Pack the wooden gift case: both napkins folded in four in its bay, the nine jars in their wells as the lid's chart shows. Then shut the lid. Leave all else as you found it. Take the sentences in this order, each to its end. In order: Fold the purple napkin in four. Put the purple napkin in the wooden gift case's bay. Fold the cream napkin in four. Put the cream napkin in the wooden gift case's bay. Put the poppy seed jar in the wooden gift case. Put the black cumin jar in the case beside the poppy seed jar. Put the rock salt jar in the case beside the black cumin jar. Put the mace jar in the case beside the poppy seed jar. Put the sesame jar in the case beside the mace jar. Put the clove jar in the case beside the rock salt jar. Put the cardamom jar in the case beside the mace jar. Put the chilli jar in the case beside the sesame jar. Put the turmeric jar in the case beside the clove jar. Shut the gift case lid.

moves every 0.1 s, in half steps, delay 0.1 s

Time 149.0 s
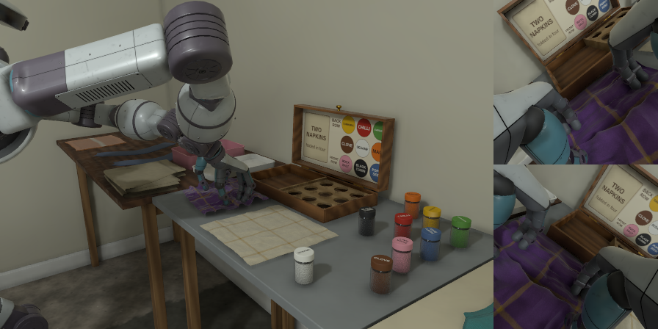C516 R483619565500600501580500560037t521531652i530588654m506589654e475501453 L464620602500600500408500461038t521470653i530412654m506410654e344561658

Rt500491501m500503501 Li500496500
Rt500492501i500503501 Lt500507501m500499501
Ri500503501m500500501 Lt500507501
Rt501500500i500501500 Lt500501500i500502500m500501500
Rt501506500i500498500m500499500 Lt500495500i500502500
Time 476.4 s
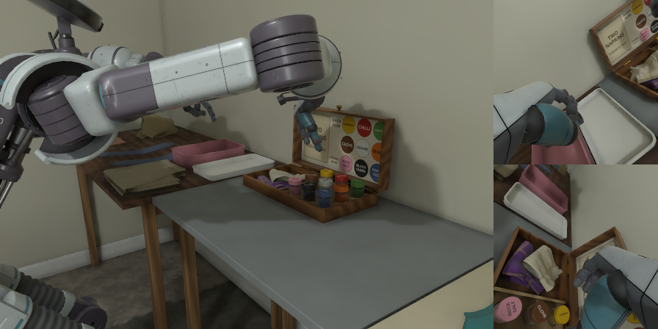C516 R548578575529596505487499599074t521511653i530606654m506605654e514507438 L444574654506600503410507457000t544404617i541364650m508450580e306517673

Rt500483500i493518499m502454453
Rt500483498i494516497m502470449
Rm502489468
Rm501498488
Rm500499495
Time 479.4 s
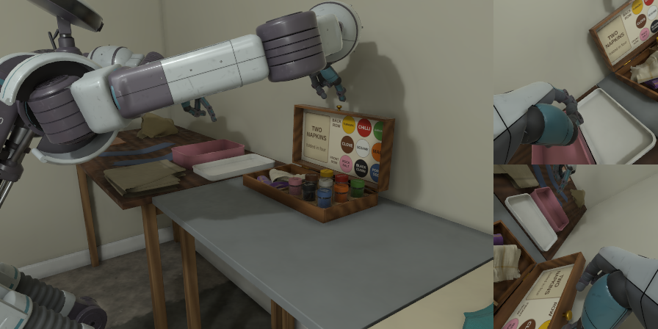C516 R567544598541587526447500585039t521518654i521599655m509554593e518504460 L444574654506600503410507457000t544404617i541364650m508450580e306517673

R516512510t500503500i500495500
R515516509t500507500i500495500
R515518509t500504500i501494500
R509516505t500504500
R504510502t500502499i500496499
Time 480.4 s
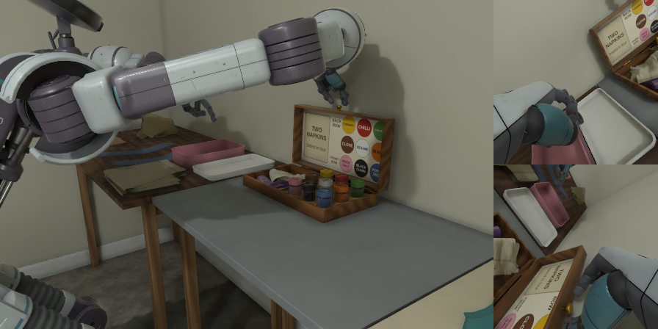C516 R571549600542587526447500585023t521528653i522587654m509554593e519507465 L444574654507600503410507457000t544404617i541364650m508450580e306517673

R508516507t501509499i501492499m500500498
R508518507t500502500i500499500m499500500
R505514506i500501500m500500501
R502510506t500505499i501495499m500500499
Rt500500501i500501501m500500501
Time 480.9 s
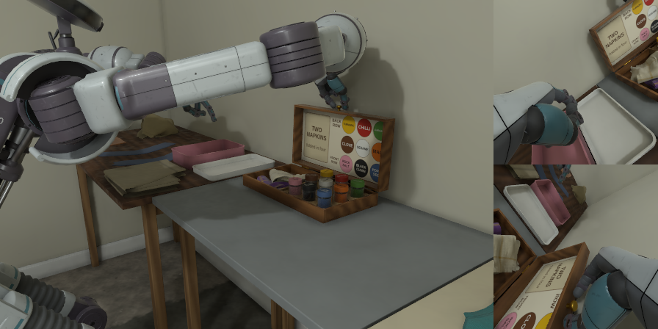C516 R573553602541587526447500585016t522532653i523583654m508554592e520509467 L444574654506600503410507457000t544404617i541364650m508450580e306517673

R500502500t499500500i500501500m500500501
Rt500507499i500494499m500500498
Rt499500500i499500500m500501500
Rt500503500i500499500
Rt500498501i500503501m500500502
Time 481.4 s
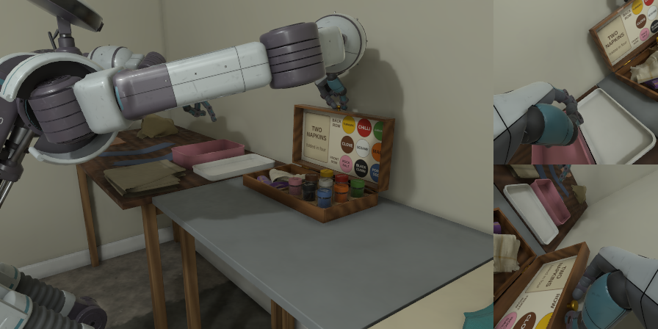C516 R573553602542587526447500585012t521536653i523582654m508555593e520509467 L444574654506600503410507457000t544404617i541364650m508450580e306517673

R501502502
Rt501507498i501493498m500500498
Rt502519495i503482495m500499496
Rt503527491i504473491
Rt502524491m500500496
Rt502524491i503479492m500500496
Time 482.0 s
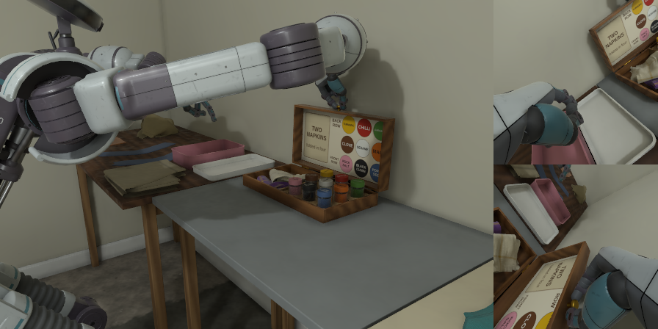C516 R573553602541587526447500585001t522542652i524574653m509554589e520509467 L444574654506600503410507457000t544404617i541364650m508450580e306517673

Rt503525491i504478492m500500496
Rm500500496
Rm500500496
hold
Rm500500496
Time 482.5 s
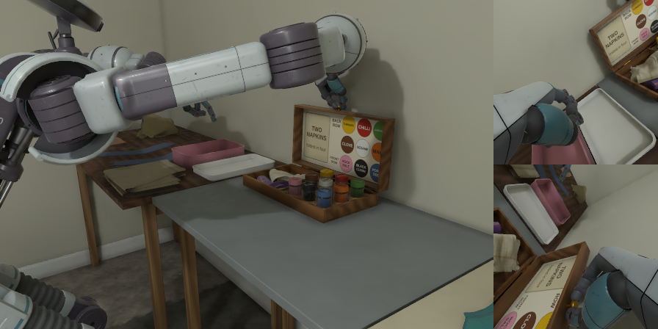C516 R573553602542587526447500585001t522542652i525574653m509554583e520509467 L444574654506600503410507457000t544404617i541364650m508450580e306517673

hold
R497502500
R493502498500498497500m500502499
R487500493
R480500488502500499500
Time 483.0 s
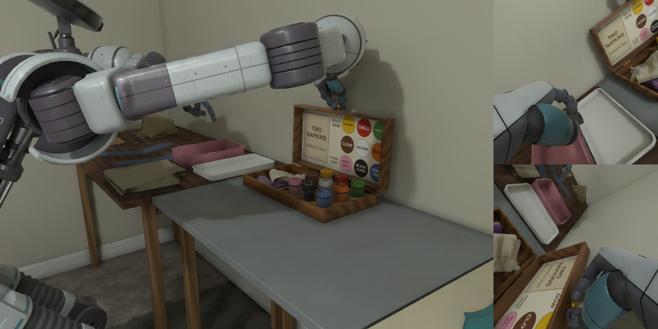C516 R572553602542587526447501585002t522542652i525573653m509555579e520509466 L444574654506600503410507457000t544404617i541364650m508450580e306517673

R475500485503500497500
R469500481503500495500
R465502479502500496500
R462504479502500496500e494504458
R461506477503498495500e493502457
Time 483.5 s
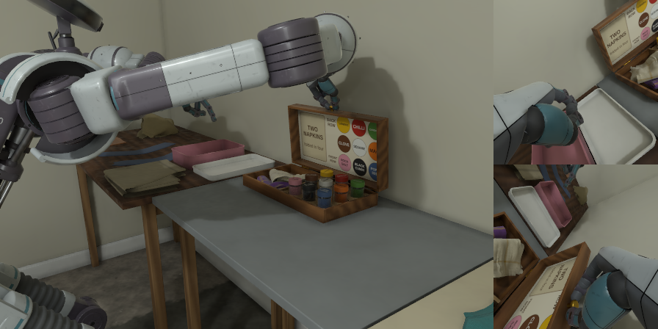C516 R564553596546584528447501585002t521542652i525573653m509556579e518507455 L444574654507600503410507457000t544404617i541364650m508450580e306517673

R461508477503498495500e492502455
R461508477502500496500
R464510478502500496500
R468510480502498496500
R472512484503498497500t505525491
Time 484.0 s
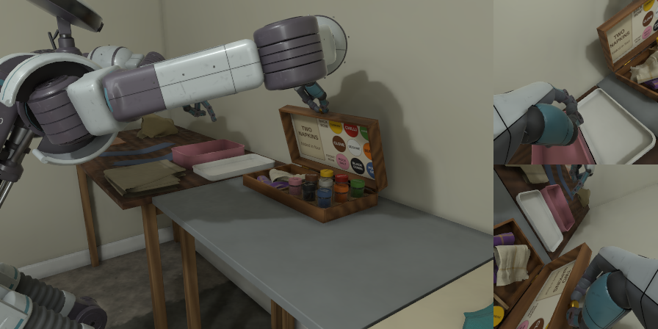C516 R555554591550581530447501585002t521542652i525573653m509556579e516507446 L444574654507600503410507457000t544404617i541364650m508450580e306517673

R477510488503500497500
R482508491
R491506495
R496504498
hold
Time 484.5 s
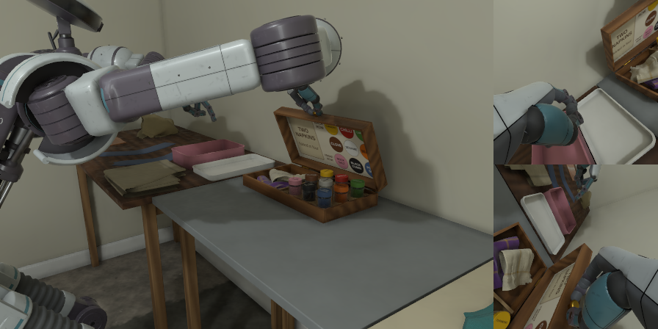C516 R550555588551580532447500585002t521542652i525573653m509556579e515507440 L444574654507600503410507457000t544404617i541364650m508450580e306517673

hold
R503502503
R498504501
R492506496502500499500
R485510491502500496500
R477514488502500496500
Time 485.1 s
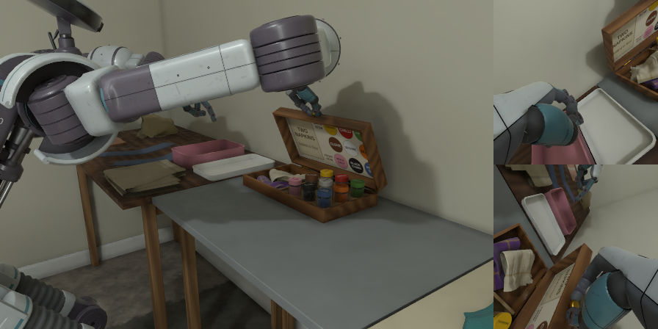C516 R549556587553579532447500585002t521542652i525573653m509556579e514507438 L444574654507600503410507457000t544404617i541364650m508450580e306517673

R472516484502498496500
R469520481503498497500
R465524479505500496500
R464526478503500495500t506525491e491516466
R464528478503500495500
